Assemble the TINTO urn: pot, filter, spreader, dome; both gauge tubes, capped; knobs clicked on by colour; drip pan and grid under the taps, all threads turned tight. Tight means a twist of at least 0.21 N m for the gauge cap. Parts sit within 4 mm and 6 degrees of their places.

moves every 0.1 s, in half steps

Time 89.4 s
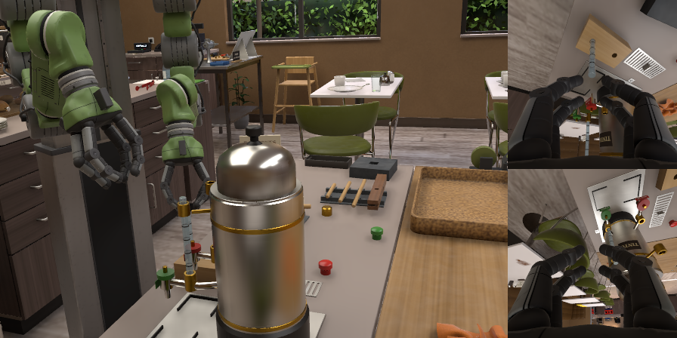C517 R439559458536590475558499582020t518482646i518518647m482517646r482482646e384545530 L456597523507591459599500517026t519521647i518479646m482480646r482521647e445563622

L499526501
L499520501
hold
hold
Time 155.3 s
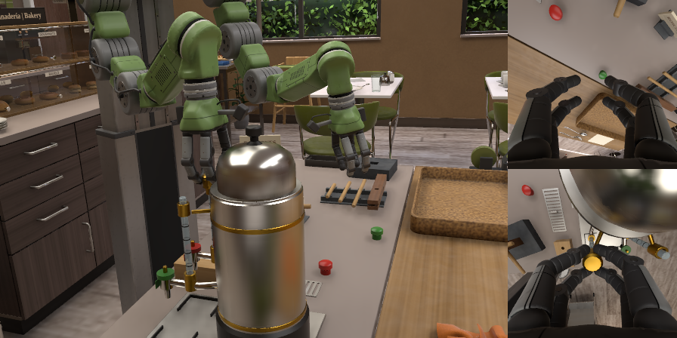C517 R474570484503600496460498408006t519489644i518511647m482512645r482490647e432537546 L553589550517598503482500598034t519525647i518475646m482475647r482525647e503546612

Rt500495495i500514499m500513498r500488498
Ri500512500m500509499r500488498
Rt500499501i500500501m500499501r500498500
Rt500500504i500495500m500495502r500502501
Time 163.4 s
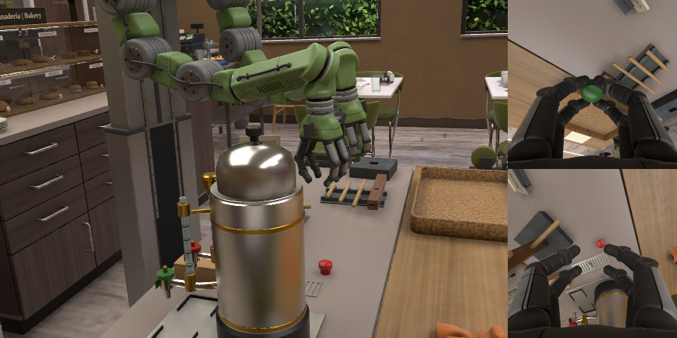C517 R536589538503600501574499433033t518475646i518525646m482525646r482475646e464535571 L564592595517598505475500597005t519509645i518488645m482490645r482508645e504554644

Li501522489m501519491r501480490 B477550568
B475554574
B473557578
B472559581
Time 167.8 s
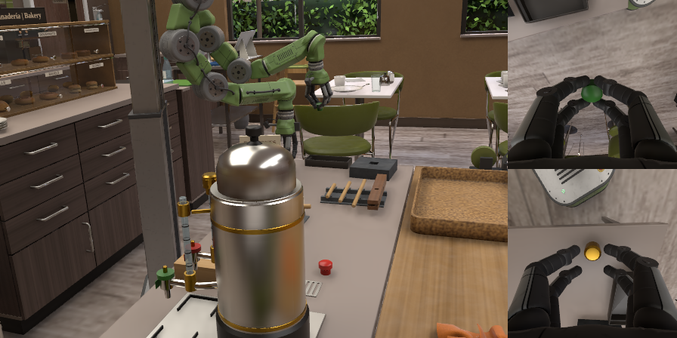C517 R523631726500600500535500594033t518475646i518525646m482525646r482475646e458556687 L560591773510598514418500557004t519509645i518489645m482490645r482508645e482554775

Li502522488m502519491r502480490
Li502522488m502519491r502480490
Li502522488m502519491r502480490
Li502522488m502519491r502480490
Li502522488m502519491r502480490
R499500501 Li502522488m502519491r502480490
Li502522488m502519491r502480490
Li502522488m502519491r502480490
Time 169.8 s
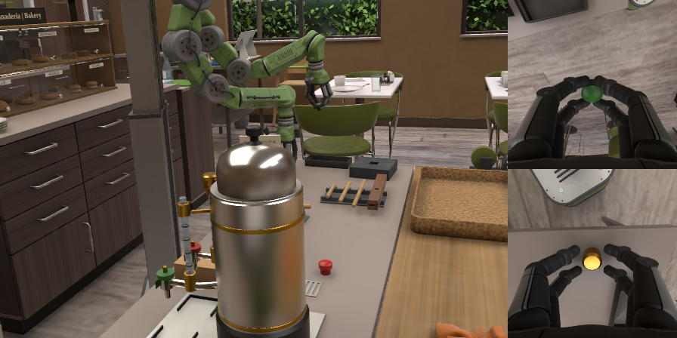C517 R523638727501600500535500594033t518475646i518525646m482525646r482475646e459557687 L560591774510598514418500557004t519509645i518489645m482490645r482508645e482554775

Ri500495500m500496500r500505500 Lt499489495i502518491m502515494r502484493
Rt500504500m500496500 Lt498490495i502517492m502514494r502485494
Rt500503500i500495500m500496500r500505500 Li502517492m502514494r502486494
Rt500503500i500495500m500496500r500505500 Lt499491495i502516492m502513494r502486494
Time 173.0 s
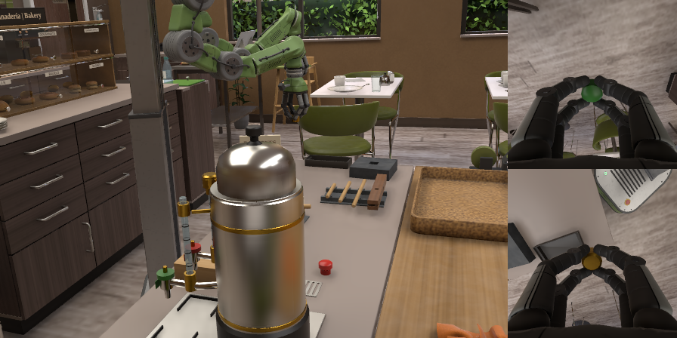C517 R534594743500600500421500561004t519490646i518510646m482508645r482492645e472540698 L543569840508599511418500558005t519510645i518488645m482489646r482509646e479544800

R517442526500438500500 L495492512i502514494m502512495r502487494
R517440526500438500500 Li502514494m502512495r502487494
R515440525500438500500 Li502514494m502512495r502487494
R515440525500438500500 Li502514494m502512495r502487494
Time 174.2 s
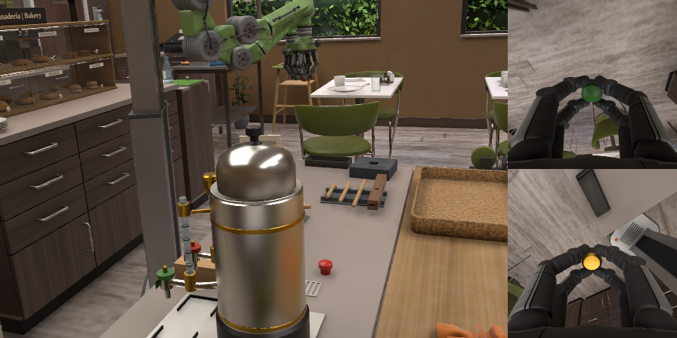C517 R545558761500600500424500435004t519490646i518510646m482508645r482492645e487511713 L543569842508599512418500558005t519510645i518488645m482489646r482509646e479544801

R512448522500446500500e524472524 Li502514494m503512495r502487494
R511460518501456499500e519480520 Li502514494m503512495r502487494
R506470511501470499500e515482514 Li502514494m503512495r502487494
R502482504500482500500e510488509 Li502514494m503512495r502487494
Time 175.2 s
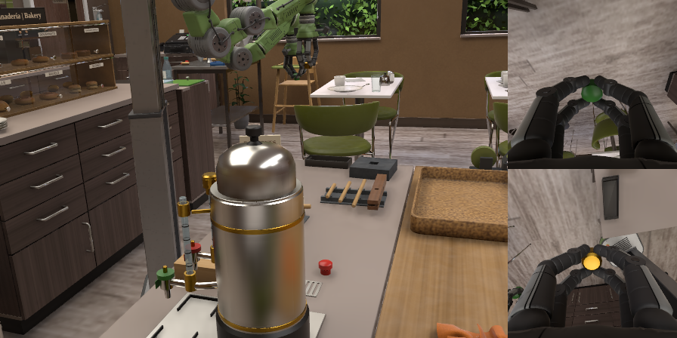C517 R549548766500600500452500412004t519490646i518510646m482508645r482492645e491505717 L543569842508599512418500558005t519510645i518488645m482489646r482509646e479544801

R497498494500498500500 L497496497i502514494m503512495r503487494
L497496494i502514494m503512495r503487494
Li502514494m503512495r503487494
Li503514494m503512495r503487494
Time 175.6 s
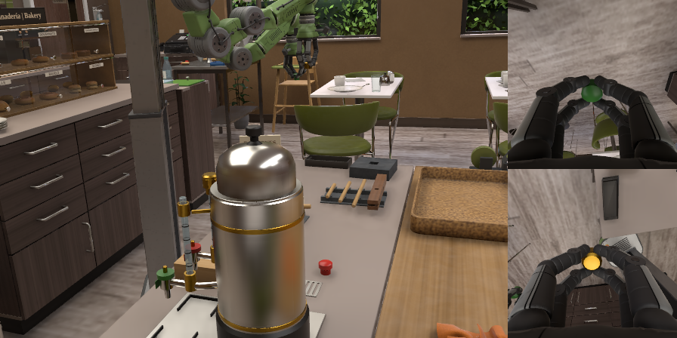C517 R548548766500600500452500412004t519490646i518510646m482508645r482492645e491505717 L543569841508599512418500558005t519510645i518488645m482489646r482509646e479544801

R497498497 Li503514494m503512495r503487494
Li503514494m503512495r503487494
Li503514494m503512495r503487494 B500498499
Li503514494m503512495r503487494 B500494497
Li503514494m503512495r503487494 B500488493
Li503514494m503512495r503487494 B500482490
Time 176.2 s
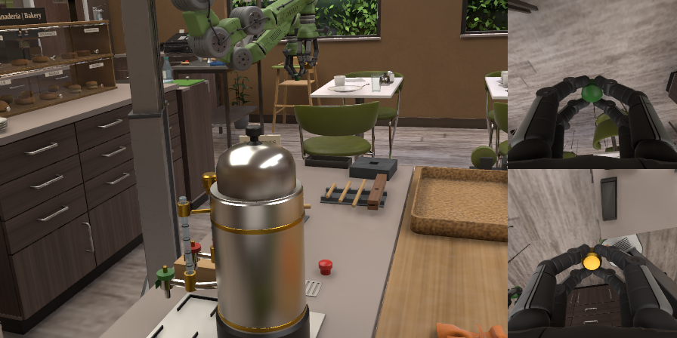C517 R549549763500600499452499412004t519490646i518510646m482508645r482492645e491505714 L544569839509599511419500558005t519510645i518488645m482489646r482509646e479544798

Li503514494m503512495r503487494 B500477486
Li503514494m503512495r503487494 B499471483
Li503514494m503512495r503487494 B499466480
Li503514494m503512495r503487494 B499460477
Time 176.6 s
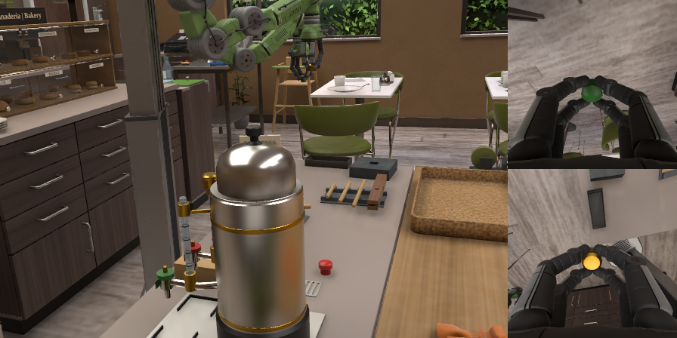C517 R551549745500600499447500415004t519490646i518510646m482508645r482492645e491505699 L550569821509599511422500562005t519510645i518488645m482489646r482509646e483544783

Li503514494m503512495r503486494 B499456474
L497496497i503514494m503512495r503486494 B499451471
Li503514494m503512495r503486494 B498447469
Li503514494m503512495r503486494 B498443467
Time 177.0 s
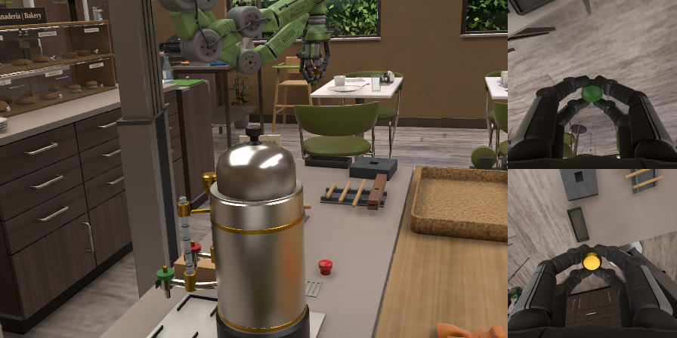C517 R553549715500600499441500419004t519490646i518510646m482508645r482492645e489505674 L558569790510599510427500569006t519510645i518488645m482489646r482509646e488544759

Li503514494m503512495r503486494 B498439465
Li503514494m503512495r503486494 B498436463
Li503514494m503512495r503486494 B497433461
Li503514494m503512495r503486494 B497431459
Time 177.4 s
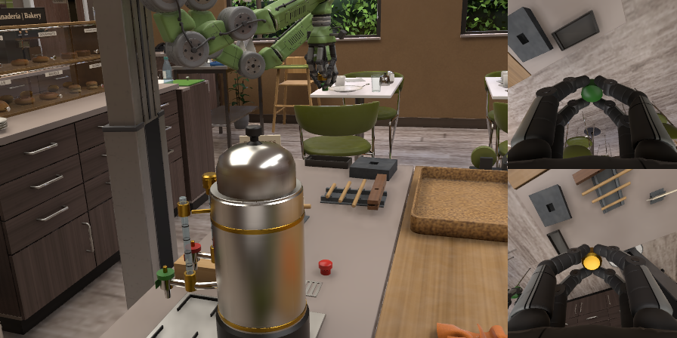C517 R551549674500600500432500426004t519490646i518510646m482508645r482492645e483505641 L564569749511599509435500576006t519510645i518488645m482489646r482509646e491544725

Li503514494m503512495r503486494 B497429458
Li503514494m503512495r503486494 B497427457
Li503514494m503512495r503486494 B497426457
Li503514494m503512495r503486494 B497425456
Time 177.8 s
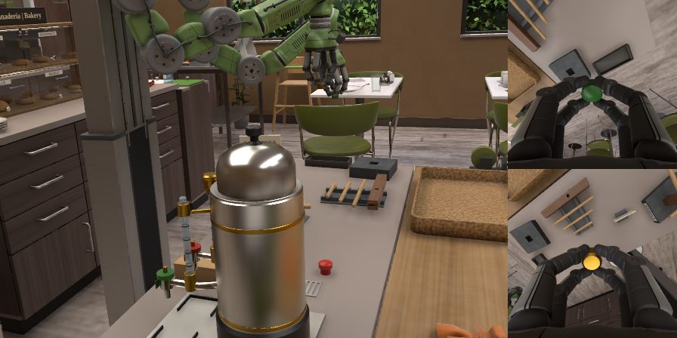C517 R543549629500600500424500435004t519490646i518510646m482508645r482492645e472505604 L566569701512599508445500583006t519510645i518488645m482489646r482509646e491544686

Li503514494m503512495r503486494 B497425456
Li503514494m503512495r503486494 B496425456
Li503514494m503512495r503486494 B496426456
R494498500 Li503514494m503512495r503486494 B497426457
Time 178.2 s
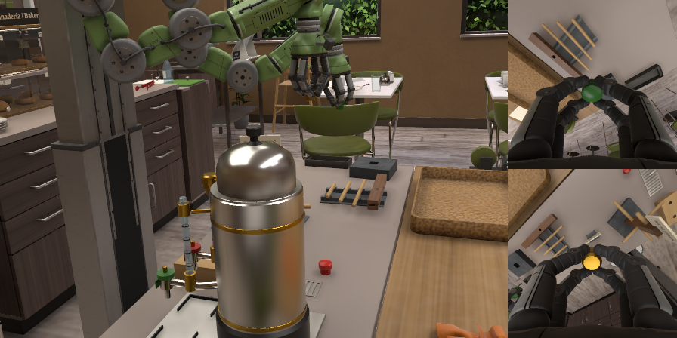C517 R530549583500600500416500446004t519490646i518510646m482508645r482492645e456505568 L561569652513599506456500590006t519510645i518488645m482489646r482509646e485544647

Li503514494m503512495r503486494 B497428458
Li503514494m503512495r503486494 B497430459
Li503514494m503512495r503486494 B497432460
Li503514494m503512495r503486494 B498435462
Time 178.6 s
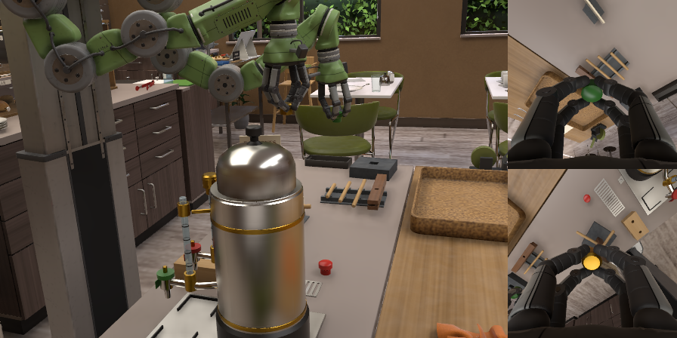C517 R511549541500600500410500456004t519490646i518510646m482508645r482492645e436505536 L551568606514599505467500595006t519510645i518488645m482489646r482509646e475544611

Li503514494m503512495r503486493 B498438464
Li503514494m503512495r503486493 B498442466
Li503514494m503512495r503486494 B498446468
Li503514494m503512495r503486494 B499449470
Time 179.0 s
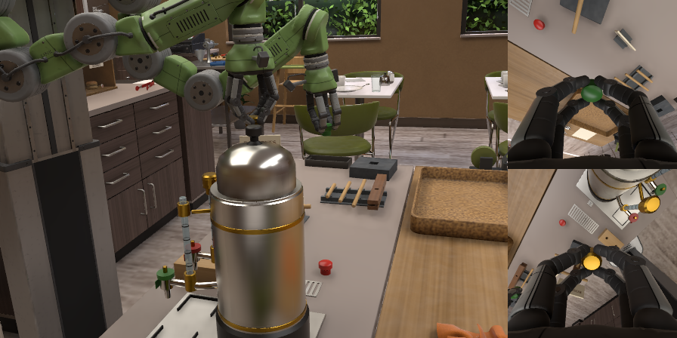C517 R492549509500600500406500466004t519490646i518510646m482508645r482492645e417505511 L538568569514599503477500597006t519510645i518488645m482489646r482509646e463544582

Li503514494m503512495r503486494 B499454473
Li503514494m503512495r503486494 B499459476
Li503514494m503512495r503486494 B499464479
Li503514494m503512495r503486494 B499469482
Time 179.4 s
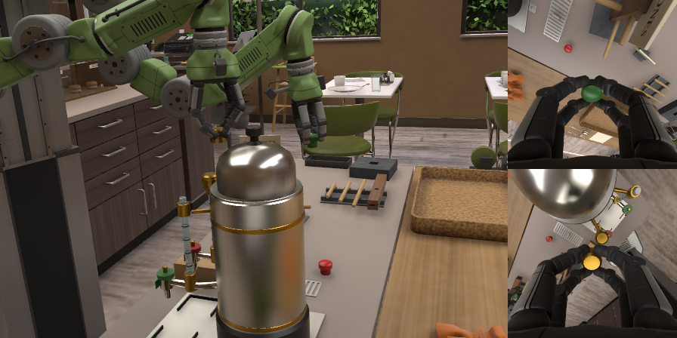C517 R476549486500600500404500473004t519490646i518510646m482508645r482492645e402505494 L527568543514599502484500599006t519510645i518488645m482489646r482509646e453544561

Li503514494m503512495r503486493 B500475485
Li503514494m503512495r503486493 B500480488
Li503514494m503512495r503486494 B500486492
Li503514494m503512495r503486494 B500492495
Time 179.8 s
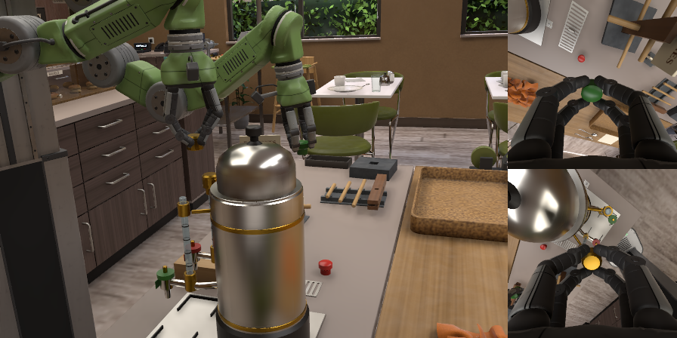C517 R468549476500600500403500476004t519490646i518510646m482508645r482492645e394505486 L521568531515599502488500599006t519510645i518488645m482489646r482509646e448544552

Li503514494m503512495r503486494
Li503514494m503512495r503486494
Li503514494m503512495r503486494
Li503514494m503512495r503486493
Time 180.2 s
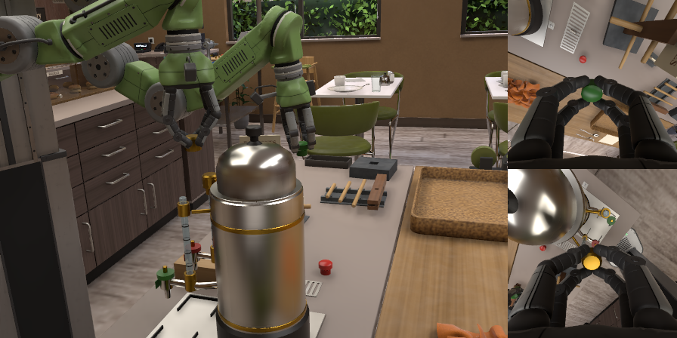C517 R468549476500600500403500477004t519490646i518510646m482508645r482492645e393505485 L521569530514599502488500599006t519510645i518488645m482489646r482509646e447544551

Li503514494m503512495r503486493
Li503514494m503512495r503486493
Lt498492496i503514494m503512495r503486494
Li503514494m503512495r503486494
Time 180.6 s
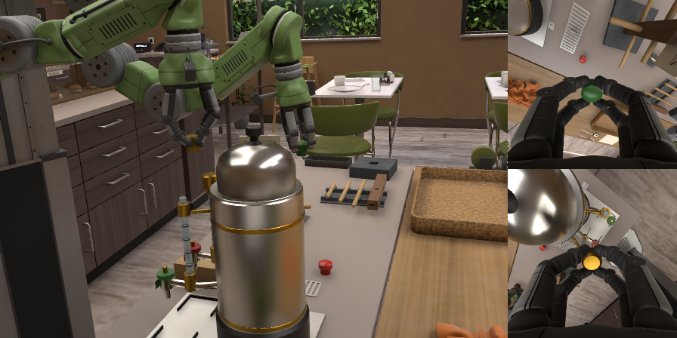C517 R468549475500600500403500477004t519490646i518510646m482508645r482492645e393505485 L520568530514599502488500599006t519510645i518488645m482489646r482509646e447544551

Li503514494m503512495r503486494
Li503513494m503512494r503486493
Li503513494m503512494r503486493
R496500496500496500500 Li503513495m503512495r503486494
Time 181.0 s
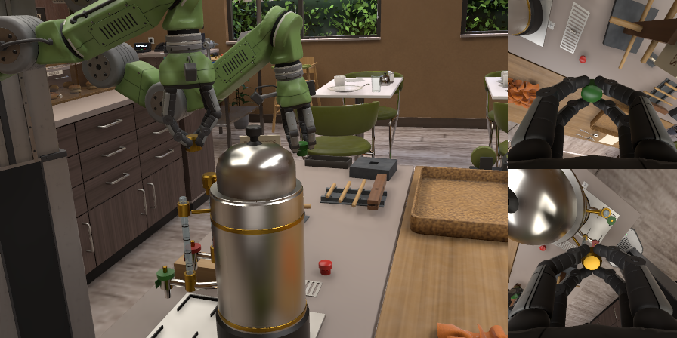C517 R468549476500600500403500477004t519490646i518510646m482508645r482492645e393505485 L521569530514599502488500599006t518510645i518488645m482489645r482508645e447544551

R494500489500492500500 Li503513494m503513495r503487494
R491504478500484500500 Li503514494m503513495r503487494
R487508469499472499500e497512486 Li503514494m503513495r503487494
R487518461499462499500e494516483 Li503514494m503513495r503487494
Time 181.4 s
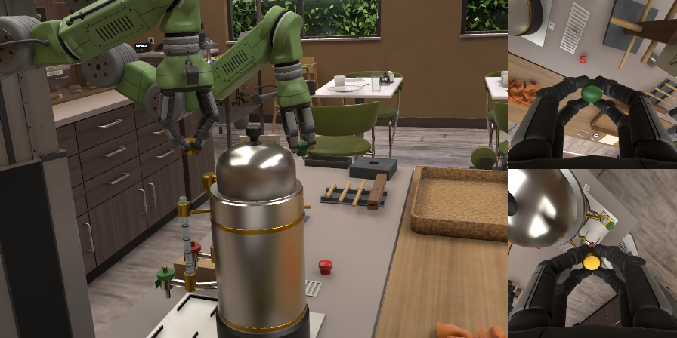C517 R467549472500600499405499468004t519490646i518510646m482508645r482492645e393506484 L521568530514599502488500599006t518510645i518488645m482489646r482509646e447544551

R485524454500454500500e494514480 Li503514494m503513495r503487494
R485530454500448500500 Li503514494m503513495r503487494
R488536457499448499500 Li503514494m503513494r503487494
R489538465499454499500 Li503514494m503513494r503487494
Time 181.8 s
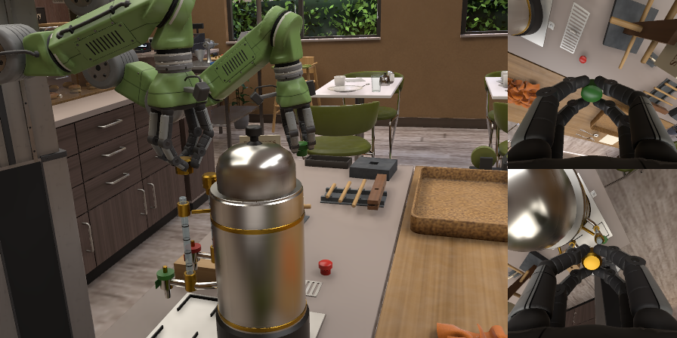C517 R465556462500600499425500434004t519490646i518510646m482508645r482492645e391509480 L521568530514599502488500599006t518510645i518488645m482489646r482509646e447544551

R490536475500460497500e495524490 Li503514494m503513494r503487494
R492528485501472499500e498526493 Li503514494m503513495r503487494e503498500
R494518492500482500500 Li503514494m503513495r503487494
R496506496499490499500 Li502514494m503513495r502487494
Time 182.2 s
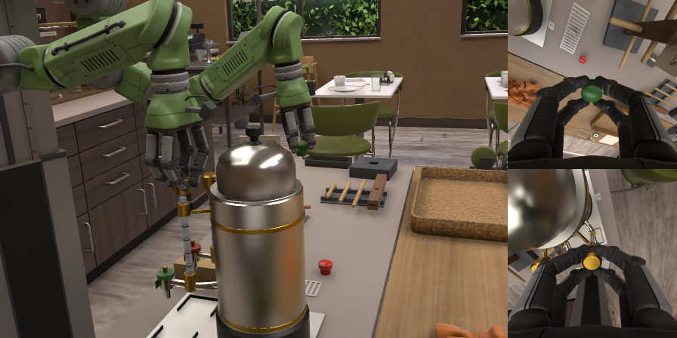C517 R464563458501600500441500419004t519490646i518510646m482508645r482492645e389513479 L521568530514599502488500599006t518510645i518488645m482489646r482509646e447543551

Li502514494m503513494r502487494
Li502514494m502513494r502487494
Li502514494m502513494r502487494
R497500500 Li502514494m502513495r502487494
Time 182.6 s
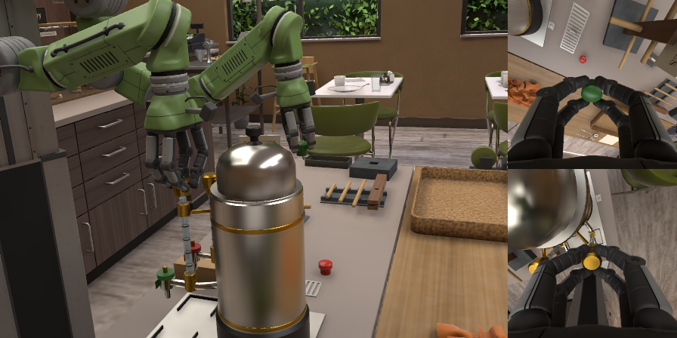C517 R464563458502600499442500418004t519490646i518510646m482508645r482492645e389514479 L521568530514599502488500599006t518510645i518488645m482489646r482509646e447543551

R497506500 Li502514494m502513495r502487494
R497516500501502501500 Li502514494m502513495r502487494
R494522500 Lt499492496i502514494m502513494r502487494
R496520499 Li502514494m502513494r502487494
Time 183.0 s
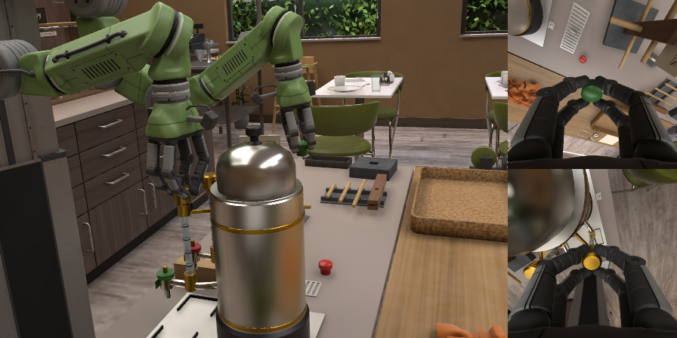C517 R464567458501600500442500419004t519490646i518510646m482508645r482492645e389515479 L521568530514599502488500599006t518510645i518488645m482489646r482509646e447543551

R497514500501500499500 Li502514494m502513494r502487494
Li502514494m502513495r502487494
Li502514494m502513495r502487494
Li502514494m502513495r502487494
Lt499492497i502514494m502513495r502487494
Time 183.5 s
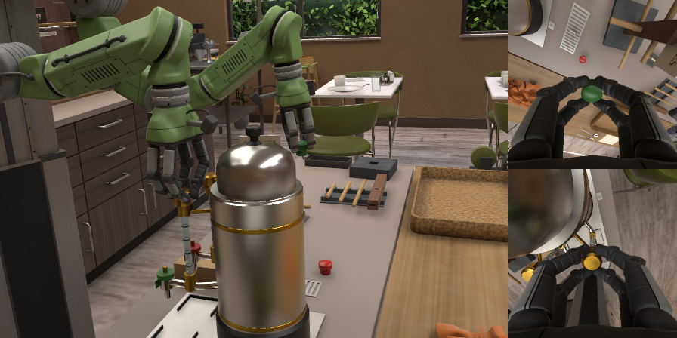C517 R464568458501600500442501419004t519490646i518510646m482507645r482493645e389516479 L520568530514599502488500599006t518510645i518488645m482489646r482509646e447543551

R497500500500522500500 Li502514494m502513495r502487494
R497500500500552500500 Li502514494m502513494r502487494
R497502500500582500500 Li502514494m502513494r502487494
R496502499503600500500 Li502514494m502513494r502487494
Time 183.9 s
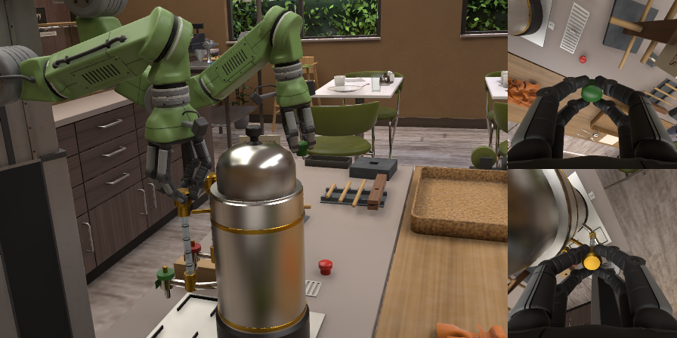C517 R464568458501600500424501435004t519490646i518510646m482508645r482493645e389518479 L521568530514599502488500599006t518510645i518488645m482489646r482509646e447543551

R496500499503608500500 Li502514494m502513495r502487494
R496502499501612501500 Li502514494m502512495r502487494
R496502499501612501500 Li502514494m502512495r502487494
R496500499500612500500 Li502514494m502513494r502487494
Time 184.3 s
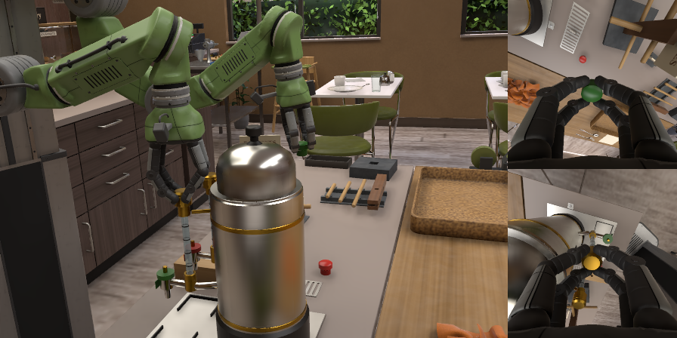C517 R464568458501600500400501508003t519490646i518509646m482507645r482493645e390522478 L521568530514599502488500599006t518510645i518488645m482489646r482509646e447543551

R496500499501612499500 Li502514494m502513494r502487494
R496502499503612500500 Li502514494m502513495r502487494
R496500499503610500500 Li502513494m502512495r502487494
R496500499501610501500 Li502513494m502512495r502487494
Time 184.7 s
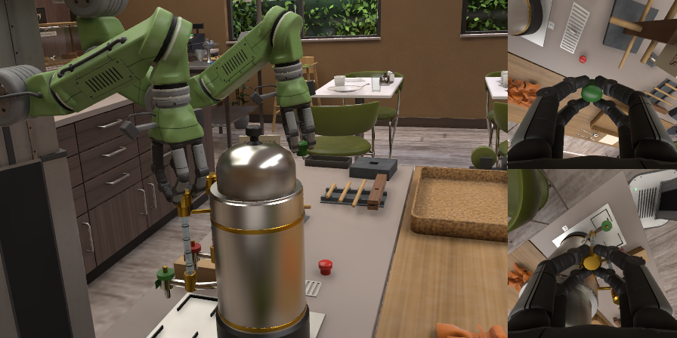C517 R464568458501600500445501583003t519490646i518509646m482508645r482493645e391527478 L521568530514599502488500599006t518510645i518488645m482489646r482509646e447543551

R494502497501612501500 Li502513494m502513495r502487494
R493500499501612499500e503510500 Li502514494m502513494r502487494
R493500499501612499500 Li502514494m502513494r502487494
R493502499503610500500e503502497 Li502513494m502513494r502487494
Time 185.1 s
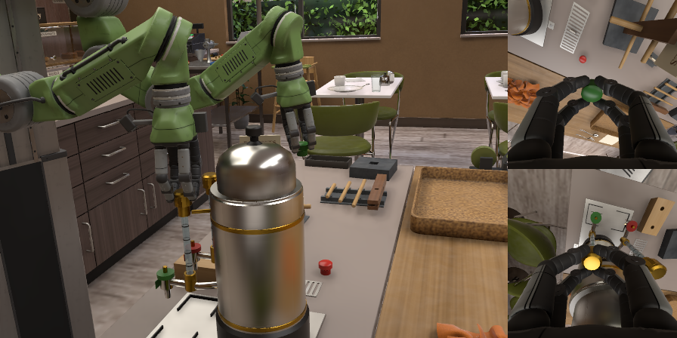C517 R464568458501600500521500598003t519490646i518509646m482508645r482493645e392529478 L521569530514599502488500599006t518510645i518488645m482489645r482509646e447543551

R493500499503610500500 Li502513494m502512495r502487494
R493500499501612501500e503502497 Li502513494m502512495r502487494
R494500500500612500500e501500499 Li502513494m502512495r502487494
R493500502500610500500e500498500 Li502513494m502512495r502487494
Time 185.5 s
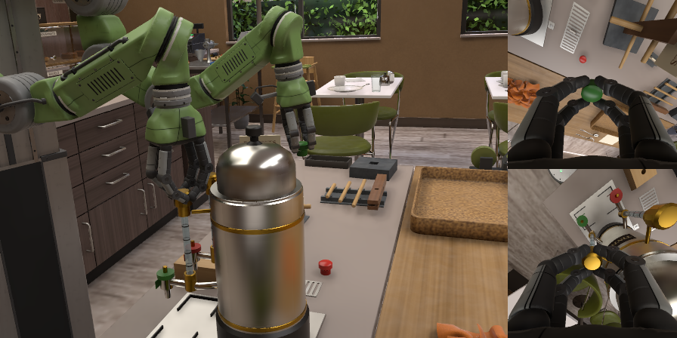C517 R464568458501600500585499552003t519490646i518509646m482508645r482493645e392529478 L521569530514599502488500599006t518510645i518488645m482489646r482509646e447543551

R493500502501610499500e500502500 Li502513494m502512495r502487494
R494500500503612500500e501500499 Li502513494m502512495r502487494
R494500500503612500500e501500499 Li502513494m502512495r502487494
R494500500500610500500 Li502513494m502512495r502487494
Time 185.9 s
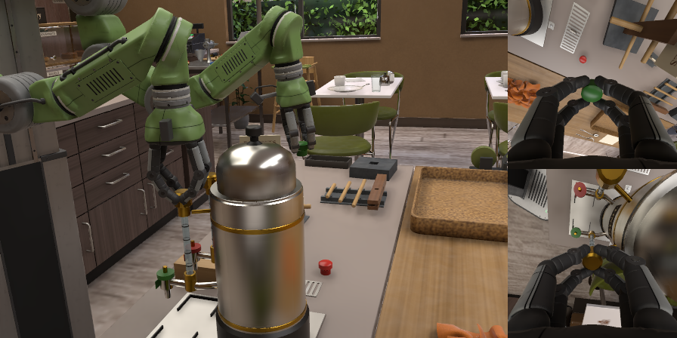C517 R464568458501600500597499475003t519490645i518510646m482508645r482493645e392529478 L521568530514599502488500599006t518510645i518488645m482489646r482509646e447543551

R494500500500602500500 Li502513494m502512495r502487494
R496500502501588499500e506510497 Li502513494m502512495r502487494
R496500502501558499500 Li502513494m502512495r502487494
Li502513494m502512495r502487494
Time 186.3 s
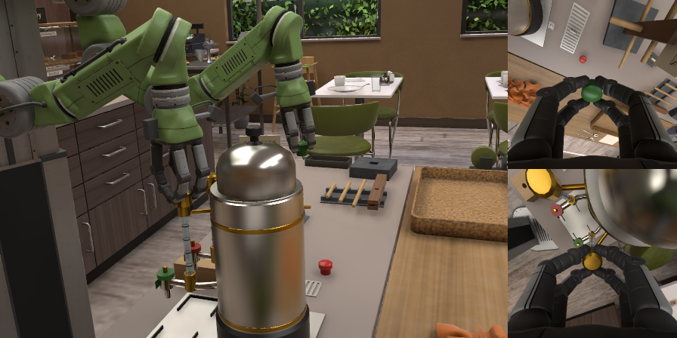C517 R464568458502600500565499424004t519490645i518510646m482508645r482493645e393531478 L521568530514599502488500599006t518510645i518488645m482489646r482509646e447543551

Li502513494m502512495r502487494
R496500502500500500500 Li502513494m502512495r502487494
Li502513494m502512495r502487494
Rm500488494 Li502513494m502512495r502487494
Rt499506497i500488494m500491495r500509495 Li502513494m502512495r502487494
Rt499500499i500497498m500500499r500500499 Li502513494m502512495r502487494
Rt499494501i500505500m500508501r500491501 Li502513494m502512495r502487494
Rt500493501i500507501m500509502r500489502 Li502513494m502512495r502487494
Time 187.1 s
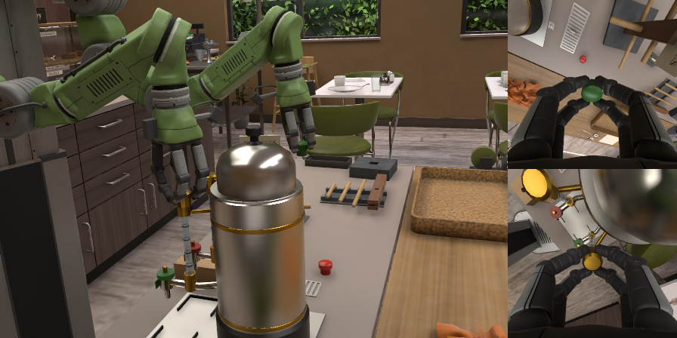C517 R464568458501600500563499422006t519489645i518511646m482509645r482492645e393531478 L521568530514599502488500599006t518510645i518488645m482489646r482509646e447543551

R496498502500478500500t500493501i500507501m500509502r500489502 Li502513494m502512495r502487494
R496492499500446500500t500497501i500506501r500493501 Li502513494m502512495r502487494
R496488499499416499500i500502500m500502500r500498500 Li502513494m502512495r502487494
R496486499499398499500m500499500r500501500 Li502513494m502512495r502487494
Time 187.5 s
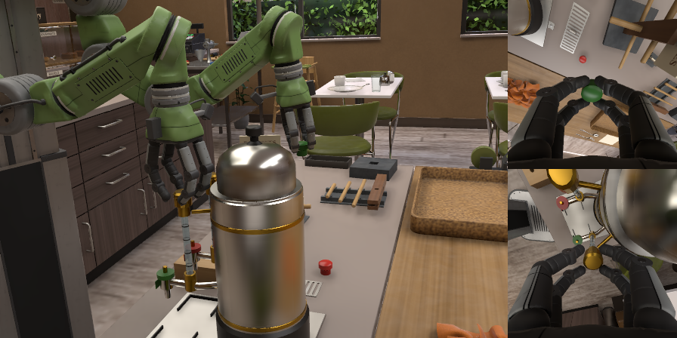C517 R464567458501600500586499448021t519482647i518519647m482519647r482481647e392530478 L521568530514599502488500599006t518510645i518488645m482489646r482509646e447543551

R497488500499390499500i500499500m500499500 Li502513494m502512495r502487494
R497490500499388499500 Li502513494m502512495r502487494
R497494500499386499500e496472502 Lt499491496i502513494m502512495r502487494e503502500
R497496500497386500500 Li502513494m502512495r502487494
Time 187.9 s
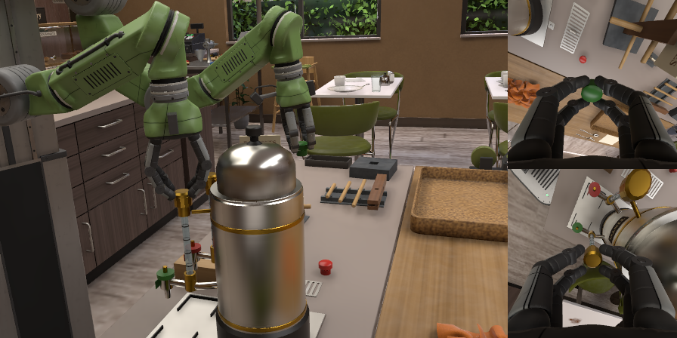C517 R464566458502600501596498526020t518482647i518518647m482518647r482482647e391525478 L521568530514599502488500599006t519510645i518488645m482489646r482509646e447543551

R497500500497386500500 Li502513494m502512495r502487494
R497500500499388499500 Li502514494m502512495r502487494
R497498500497388497500 Li502514494m502512495r502487494
R496498499497388497500 Li502513494m502512495r502487494
